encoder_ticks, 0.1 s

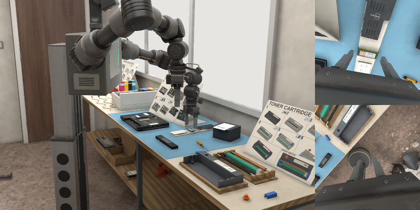R joints 127 41 -122 123 -70 19 -12, 450 -290 1142, 0 0 -100, 0 -100 0, 30. L joints 71 46 -97 85 -68 -11 -18, 508 378 847, 0 0 -100, 57 -82 0, 80. Torso joints 835. Base. Camera 500 -1608 1457, -10 97 -24, 100 10 0
3489,2510,661,3444,1253,2267,1910,30,2852,2570,947,3012,1275,1918,1847,80,835,0,0,2048

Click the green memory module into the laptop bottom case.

3488,2510,661,3443,1253,2267,1909,30,2836,2560,944,2991,1293,1914,1834,80,835,0,0,2048
